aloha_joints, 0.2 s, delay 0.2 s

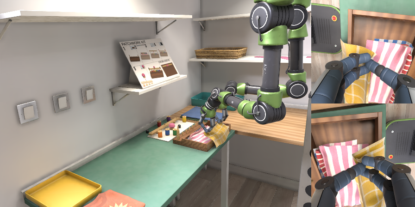R joints -17 -12 108 -12 -57 -161, 439 -133 93, 0 0 -100, -100 -1 0, 0, tips 0 -5 140, 12 6 142, -12 -1 146. L joints -31 -8 104 -22 -62 -144, 432 51 94, 0 0 -100, 100 1 0, 0, tips 0 13 141, 12 4 143, -12 6 143. Torso joints 735. Base. Camera -177 1299 670, 60 -75 -28, -79 -61 -6
[-0.546, -0.143, 1.818, -0.391, -1.090, -2.510, 0.00, 0.000, 0.013, 0.141, 0.012, 0.004, 0.143, -0.012, 0.006, 0.143, -0.293, -0.218, 1.882, -0.213, -0.994, -2.809, 0.00, 0.000, -0.005, 0.140, 0.012, 0.006, 0.142, -0.012, -0.001, 0.146, 0.735, 0.000, 0.000, 0.000]

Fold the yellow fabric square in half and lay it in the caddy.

[-0.492, -0.060, 1.693, -0.370, -1.029, -2.549, 0.00, 0.000, -0.013, 0.126, 0.012, 0.024, 0.129, -0.012, 0.027, 0.129, -0.262, -0.125, 1.754, -0.197, -0.951, -2.835, 0.00, 0.000, 0.020, 0.124, 0.012, -0.009, 0.134, -0.012, -0.028, 0.127, 0.735, 0.000, 0.000, 0.000]
